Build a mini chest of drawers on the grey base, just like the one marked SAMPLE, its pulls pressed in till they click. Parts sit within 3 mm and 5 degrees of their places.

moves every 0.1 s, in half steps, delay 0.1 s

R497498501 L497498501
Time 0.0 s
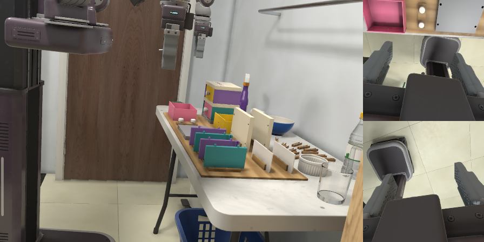C514 R500521455501600500506499400094e461413481 L525523625499600500506500400094e473421612

B502497499
B506490497
B511481495
B516472493
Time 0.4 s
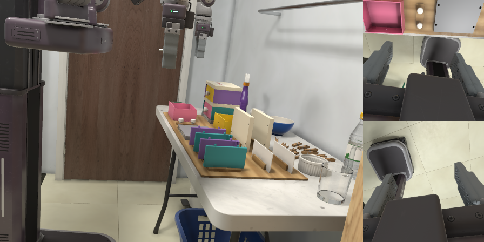C514 R502520451501600499505499400094e463413477 L527523621499600499505499400094e476421608

B521463490
B525455487
B528450486
B531446485
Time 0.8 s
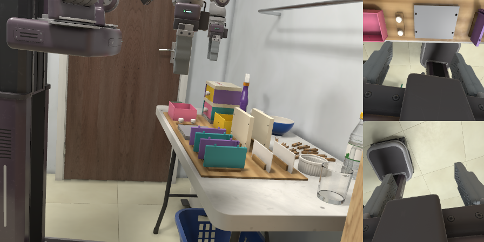C514 R510521428500600499502499400094e472413456 L542523597499600500501500400094e490421587

B532445485
B532444485
B532443485
B530447485
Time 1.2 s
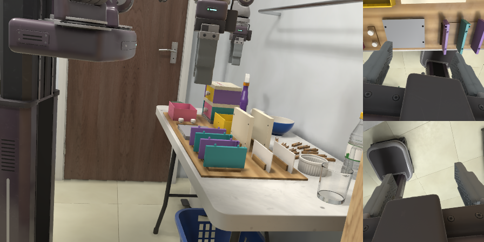C514 R520521400500600500497500400094e483413430 L559523567499600500496500400094e507421559

B528451486
B524458489
B520465491
B515473492
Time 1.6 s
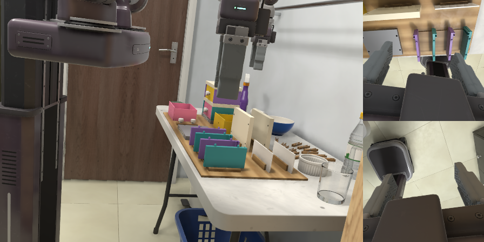C514 R526521376500600500493500400094e490413408 L572523542499600500493500400094e519421537

B510483495
B505493498
hold
hold
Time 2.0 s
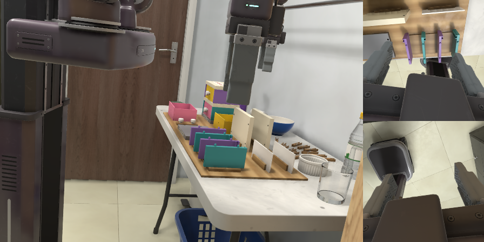C514 R527521371500600500492500400094e492412403 L574523536499600500492500400094e522421532

hold
hold
hold
hold
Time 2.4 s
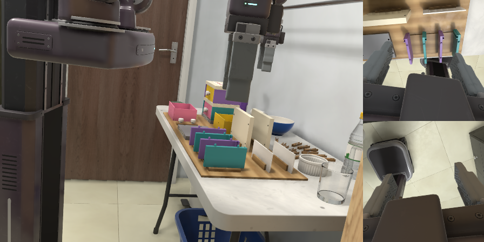C514 R527521371500600500492500400094e492413403 L574523537499600500492500400094e522421532

hold
hold
R497500501 L497502501
R497514501e503516499 L497514501e502516501
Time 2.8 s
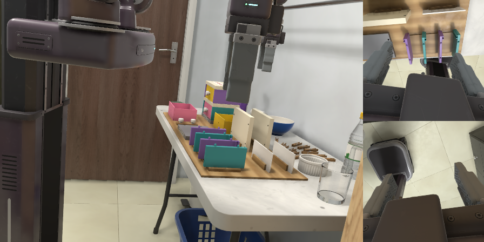C514 R527521372500600499492500400094e492413403 L574523537499600500492500400094e522421531

R499530502e500532500 L500530500e500532500
R499540502e500542500 L500540500e500542500
R498538499e500542500 L497538501e500542500
R497530501e499536502 L497530503e498534499
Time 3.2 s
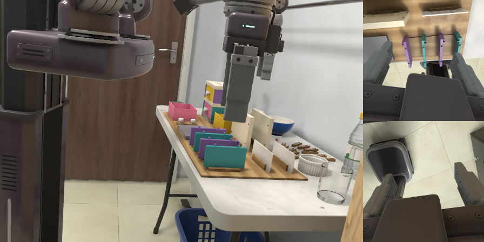C514 R527530371500600500492500400094e492421403 L575532536499600500492500400094e522429531

R497514501 L497514501e500520500
L497502501
hold
hold
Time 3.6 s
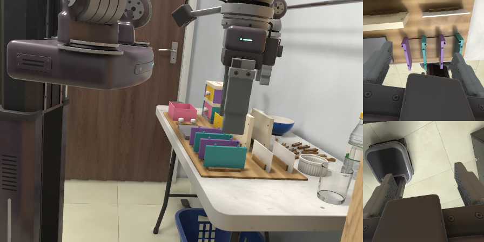C514 R527531371500600500492500400094e492423403 L574534537499600500492500400094e522431531

hold
L478516499500496504460
L454536495500492511460
L433552493498488514460
L421562491499484517500
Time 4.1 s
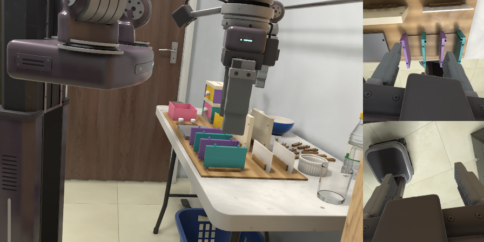C514 R527532371500600500492500400094e492423403 L568539536494600500496499400054e523433531

L416566492500484520500
L416566492498484519500
L417566490498484519500
L419566491498484519500
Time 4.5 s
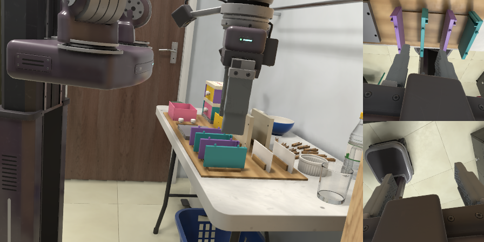C514 R527532371500600500492500400094e492423403 L550554534480598497509499400043e527439532

L429572493500486515500
L448574495500490511500
L469568497499494506500
L489550500499498502500
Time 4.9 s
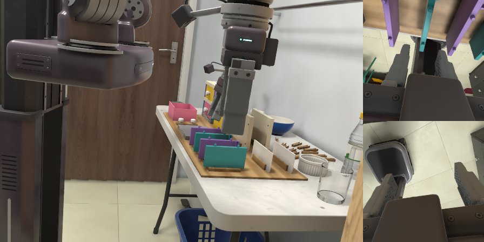C514 R527532371500600500492500400094e492423403 L536570532469595495518500402043e533451533

L496526500
hold
hold
L497498501500500500500
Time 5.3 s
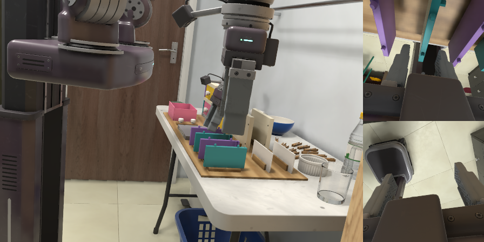C514 R527532372500600500492500400094e492423403 L536575532469595494518500402043e535453533

L499504502
L500524500
L500546500
L500556500
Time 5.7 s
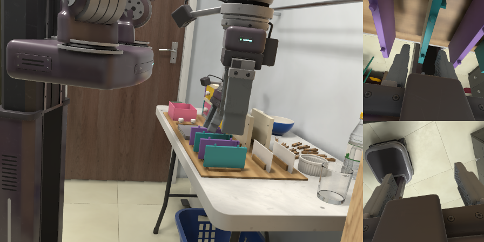C514 R527532371500600500492500400094e492423403 L536579532469595494518500402043e537459533

L499550502
L497528501
hold
hold
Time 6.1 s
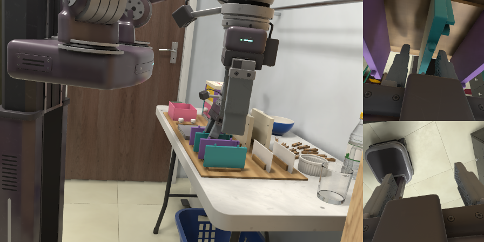C514 R527532372500600499492500400094e492423403 L536588532469595494518500402043e539465534

L498498499498500499460
L500500500498500499460
L499500502500500500460
hold
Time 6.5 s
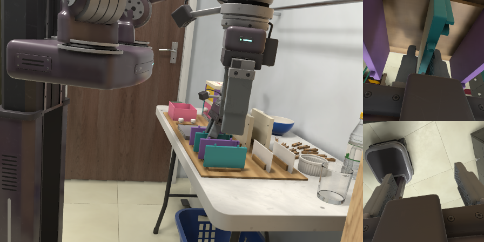C514 R527532371500600500492500400094e492423403 L536588532469595494518499402014e539465534

L497496501
L497484501
L499466502
L500442500
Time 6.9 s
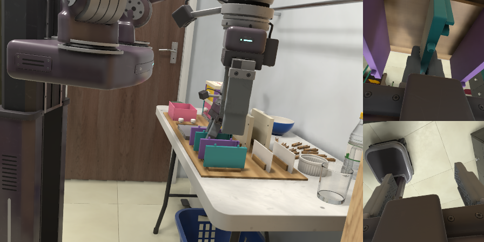C514 R527532372500600500492500400094e492423403 L536585532469595494518500402014e538462534

L499424502
L495416511
L494422524
L492444549
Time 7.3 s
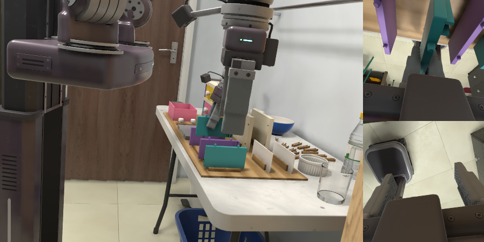C514 R527532371500600500492500400094e492423403 L536569533470595494519499402014e531447535

L487468575
L483486593
L481496603
L479498607
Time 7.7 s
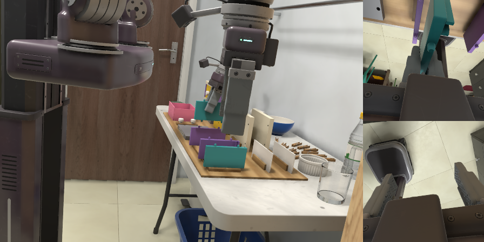C514 R527532372500600500492500400094e492423403 L533563550469595493519498402014e526444548

L481498608
L480500605
L482500606
L482498606
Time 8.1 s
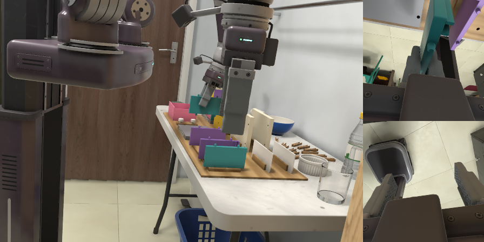C514 R527532372500600500492500400094e492423403 L529563572469595492519498402014e521446562

L481502603
L483512593504502500500
L485524579
L489542561
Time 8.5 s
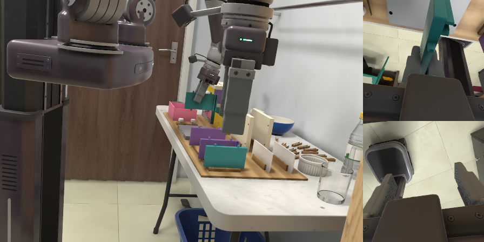C514 R527531372500600500492500400094e492423403 L525565593469595493518499402014e517452574

L491558540502500501500
L495560522
L496550509
L497528501
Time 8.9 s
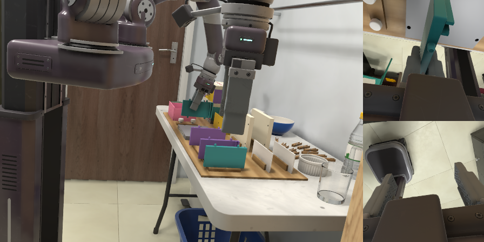C514 R527531372500600499492499400094e492423403 L524577601468595493518499402014e518464579

hold
hold
L498498499
hold
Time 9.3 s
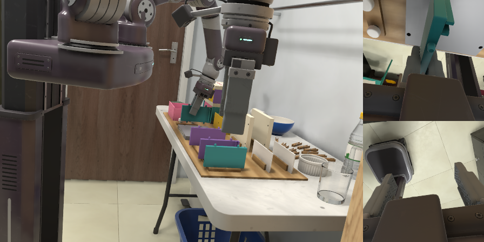C514 R527531372500600499492499400094e492423403 L524580601469595494518500402014e518465579

hold
hold
L498496499
hold
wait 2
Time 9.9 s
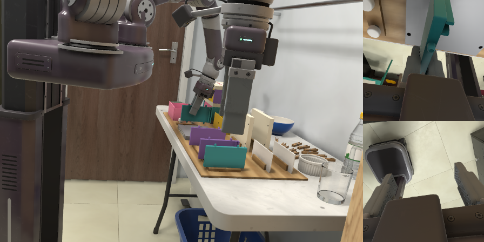C514 R527531372500600499492499400094e492423403 L524579601469595494518500402014e518464579

L494504519
L489508539499500497500
L488514536
L493516525
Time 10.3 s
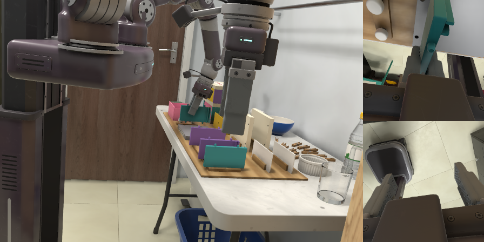C514 R527531372500600499492499400094e492423403 L523581607470595493518499402014e516468583

L497514512
L497510501
L498506499
L498506499
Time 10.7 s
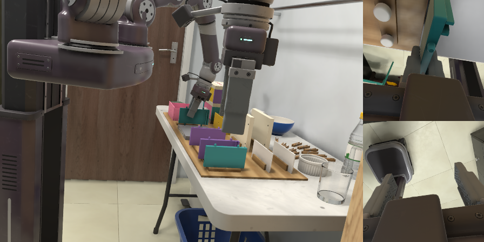C514 R527531372500600499492499400094e492423403 L522584609470595494518499402014e516471584

L498508499
L498508499
L498504499
hold
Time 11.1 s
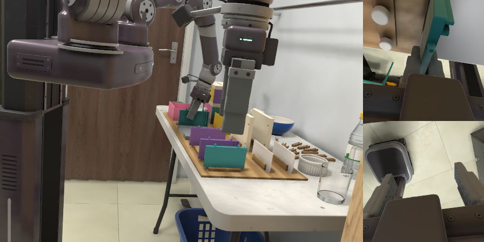C514 R527531372500600499492499400094e492423403 L522586609469595493518499402014e516472584

hold
L498498499500500500516
hold
hold
hold
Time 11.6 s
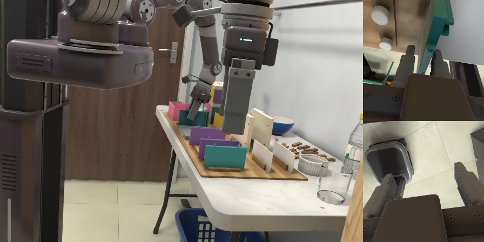C514 R527531372500600499492499400094e492423403 L522586609469595493518499402030e516473584

L498484499
L498458499
L500440489500498500512
L502436470
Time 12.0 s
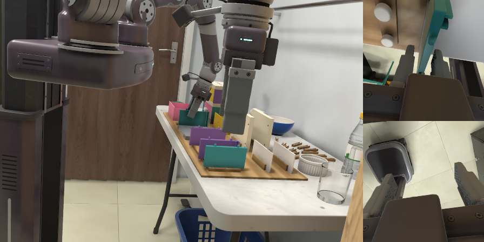C514 R527531372500600499492499400094e492423403 L522580609469595494518499402030e516466583

L507452444498500499500
L514476419
L516492400
L516496394
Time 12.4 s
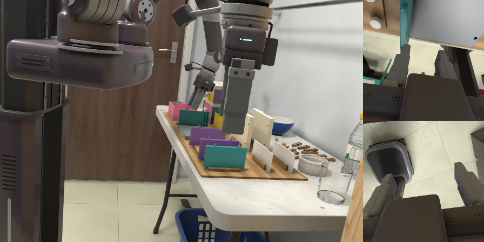C514 R527531372500600499492499400094e492423403 L525572595470595493519499402042e519456573

L517498392
L516498394
L515498395
L517500392
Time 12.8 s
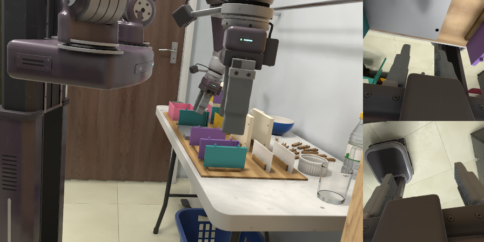C514 R527531372500600499492499400094e492423403 L529572572469595494518500402042e525452560

L516500394
L517498396
L516498394
L516498394
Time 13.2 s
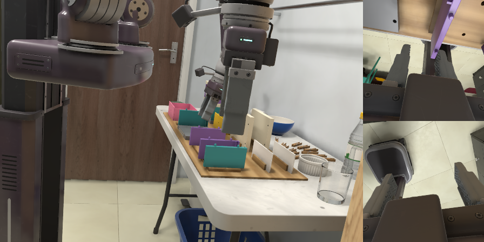C514 R527532372500600499492499400094e492423403 L533572549469595494518500402042e530451544

L518498394
L516500394
L516500394
L516498394496500498500
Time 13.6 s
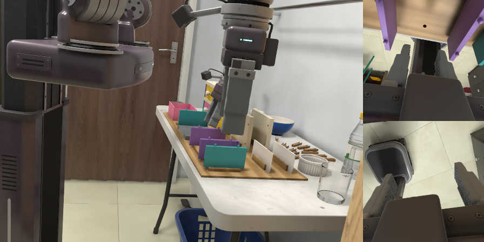C514 R527532371500600499492499400094e492423403 L537572526469595495518500402042e533451526

L519498392
L517498396
L514504414
L509514440
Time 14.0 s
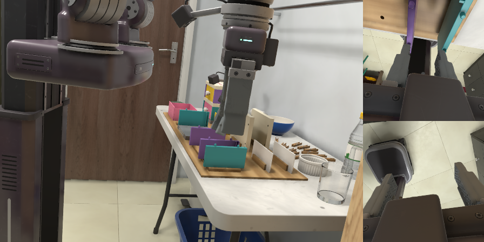C514 R527532371500600499492499400094e492423403 L541571503470595495518500402042e533453511

L505514469
L502508490
hold
hold
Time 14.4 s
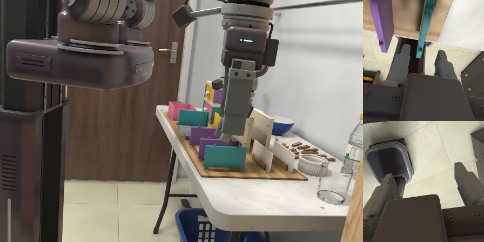C514 R527532371500600500492500400094e492423403 L542574497470595494518499402042e533455508

hold
hold
hold
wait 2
L499516506
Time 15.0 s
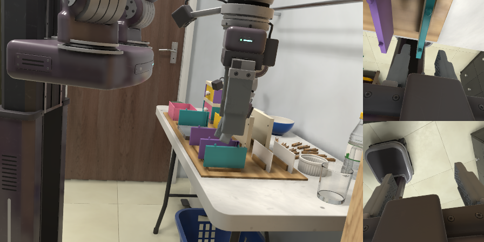C514 R527532371500600500492500400094e492423403 L542574497470595493518499402042e533455508

L499534508502500501500
L499544508
L499548506
L500544504500500500500
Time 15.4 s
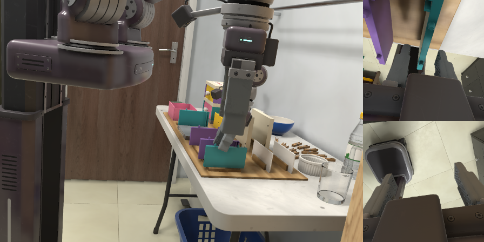C514 R527532371500600500492500400094e492423403 L542583499469595494518500402042e537463508

L499532502
L499516502
hold
L499500502
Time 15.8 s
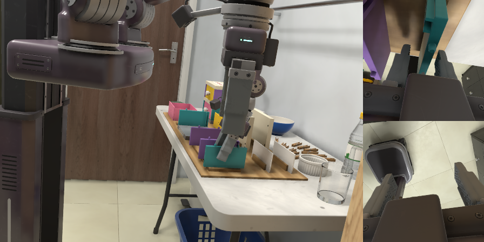C514 R527532371500600500492500400094e492423403 L542588499469595494518500402042e538467508

L499500502500500500460
L499498502500500500460
L499498502500500500470
L497498501
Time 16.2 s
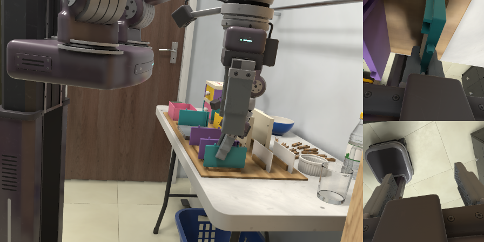C514 R527532371500600500492500400094e492423403 L542588499469595495518500402014e538468508

L497496501
L497482501
L499464502
L499438502
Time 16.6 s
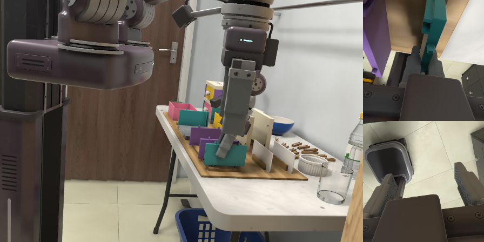C514 R527532371500600500492500400094e492423403 L542584499469595494518500402014e537464508

L498420504
L496416514
L493424530
L490446559
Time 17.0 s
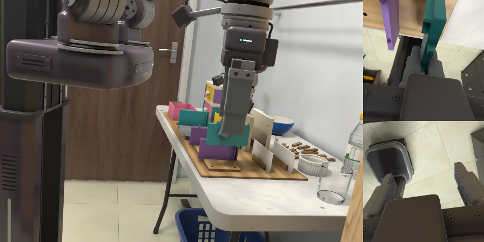C514 R527532371500600500492500400094e492423403 L542567502469595494518500402014e531449512

Re500502500 L485472583500500500500e497468556
L483488599
L480498609
L480500611
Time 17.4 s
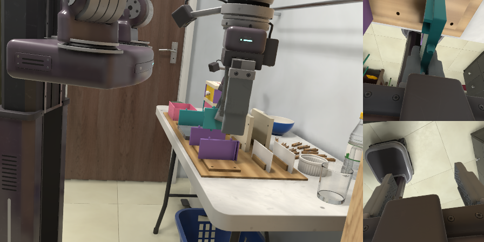C514 R527532371500600500492500400094e492424403 L539563522469595493519499402014e530444526

L479500609
L479498609
L478498610
L478500610
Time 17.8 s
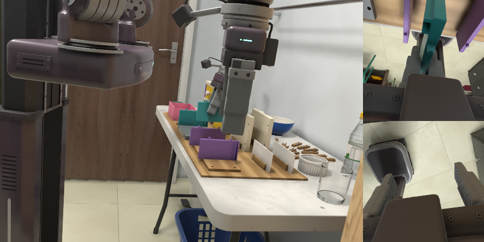C514 R527532372500600500492500400094e492424403 L534563545470595493519498402014e527444543

L479504607
L482514595
L485530579
L490550559
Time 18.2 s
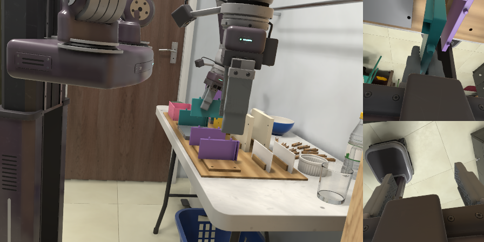C514 R527531372500600500492500400094e492424403 L531567565469595493519498402014e525448557

L491566540
L496566520
L498554505
L497532501
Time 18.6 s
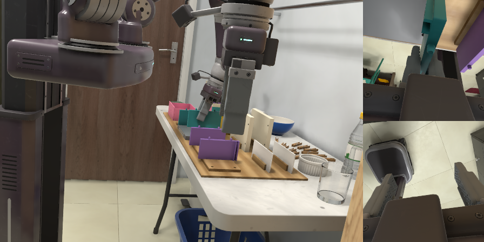C514 R527531372500600499492499400094e492424403 L530580571469595493518499402014e528460563

L497510501
hold
hold
L498498499
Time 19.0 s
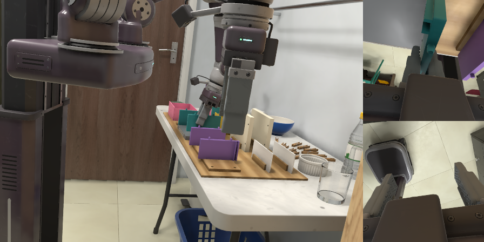C514 R527531372500600499492499400094e492424403 L530582571469595494518499402014e528461563

hold
hold
L499498497
hold
L498498499
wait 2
L497502501
L498508504500498500500
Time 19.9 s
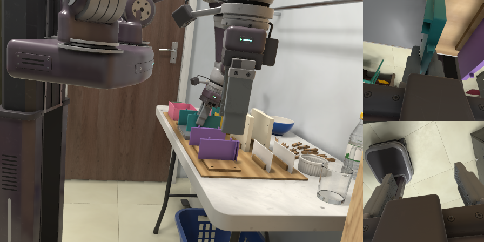C514 R527531372500600499492499400094e492424403 L530582571469595494518499402014e528461563

L498510504
L497508501
L498508499
L498508499
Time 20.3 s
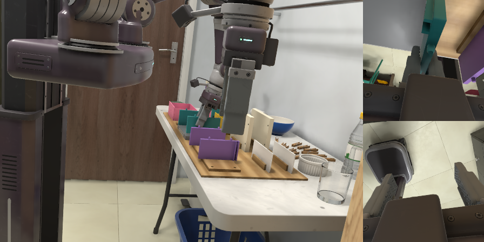C514 R527531372500600499492499400094e492424403 L530584571469595493519499402014e529464564

L498508499
L498506499
L498504499
hold
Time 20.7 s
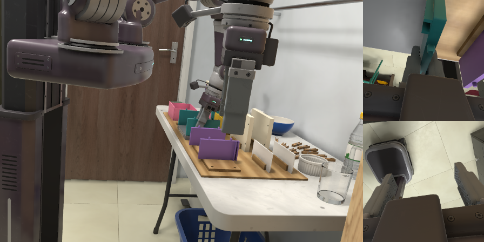C514 R527531372500600499492499400094e492424403 L530586571469595493519499402014e529465564

hold
L500498500498500499516
hold
L497498501500500500500
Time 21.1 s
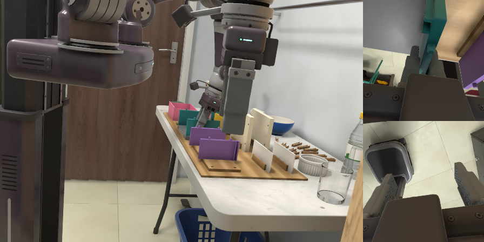C514 R527531372500600499492499400094e492424403 L530586571469595493519499402030e529465564

hold
L498494499
L498472499
L500446500
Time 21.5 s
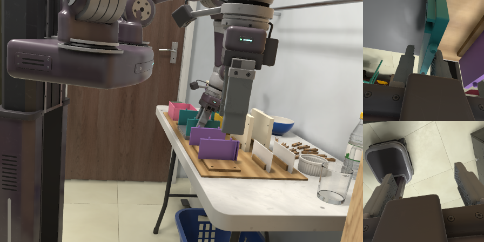C514 R527531372500600499492499400094e492424403 L530585571469595493519499402030e529463564

L500420500
L498406499500498500506
L506412492500494500500
L514436482502486501500
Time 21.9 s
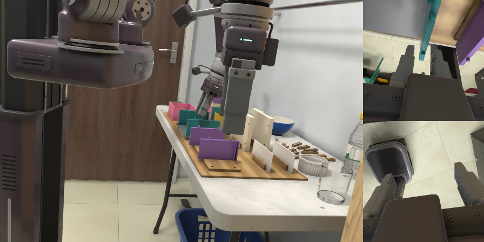C514 R527531372500600499492499400094e492424403 L530568571470595493520499402036e523448560

L526462470503476499500
L534486458503470497500
L538496453506466496500
L539500451506464496500
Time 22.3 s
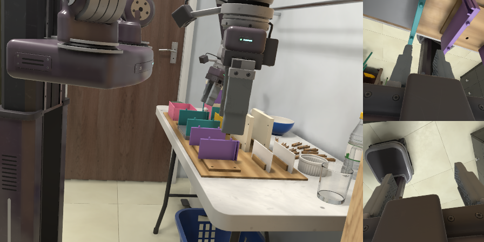C514 R527532372500600499492499400094e492424403 L537561563473596491538502408036e524444553

L538500453505464493500
L540500454505464493500
L540498454504464495500
L540500454504466495500
